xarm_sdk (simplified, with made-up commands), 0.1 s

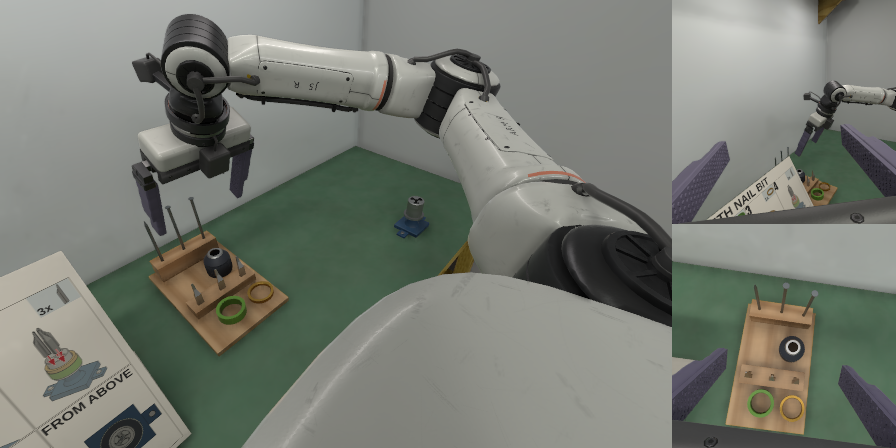R 536 -321 215, 42 -7 -91, -16 -99 0, 128. L 382 175 472, 45 -89 -7, -88 -46 10, 128. Base. Head -58 38. Camera 116 -73 519, 42 -66 -62, -85 -53 0
right.set_servo_cartesian([535.8, -320.6, 214.8, -179.9, -25.1, -9.4])
right.set_gripper_position(850)
left.set_servo_cartesian([382.3, 175.0, 471.8, 123.8, -82.8, -6.6])
left.set_gripper_position(850)
base.move(0.0, 0.0, 0.0)
head.move(-57.8, 38.3)

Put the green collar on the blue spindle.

right.set_servo_cartesian([539.7, -314.1, 214.8, -179.9, -25.1, -8.7])
left.set_servo_cartesian([384.1, 170.2, 471.9, 123.6, -82.8, -7.3])
base.move(0.0, 0.0, -1.3)
